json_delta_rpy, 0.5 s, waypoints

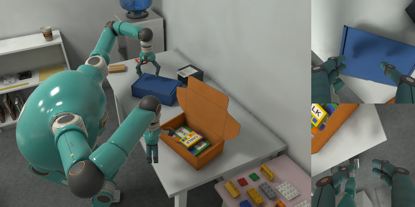R 403 -252 121, 0 0 -100, 1 -100 0, 42, tips 0 -30 146, 12 29 147, -12 29 146. L 361 334 123, 0 -1 -100, 98 -22 0, 81, tips 0 50 145, 12 -48 146, -12 -48 146. Base. Camera 456 -877 855, -4 79 -62, 100 2 -4

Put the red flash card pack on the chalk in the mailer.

{"right": {"position": {"x": 0.1, "y": -0.1, "z": 0.0}, "rotation": {"roll": -0.1, "pitch": 0.0, "yaw": 0.0}, "thumb": {"thumb_x": 0.0, "thumb_y": 0.1, "thumb_z": -0.7}, "index": {"index_x": 0.0, "index_y": -0.1, "index_z": -0.3}, "middle": {"middle_x": 0.0, "middle_y": -0.1, "middle_z": 0.1}}, "left": {"position": {"x": -39.2, "y": 198.0, "z": 0.1}, "rotation": {"roll": 0.6, "pitch": 0.2, "yaw": 22.7}, "grip": 0.65, "thumb": {"thumb_x": 0.0, "thumb_y": 0.3, "thumb_z": 0.0}, "index": {"index_x": 0.0, "index_y": -0.4, "index_z": 0.0}, "middle": {"middle_x": 0.0, "middle_y": -0.7, "middle_z": 0.0}}, "base": {"forward": 0.0, "left": 0.3, "turn_left": 0.0}}
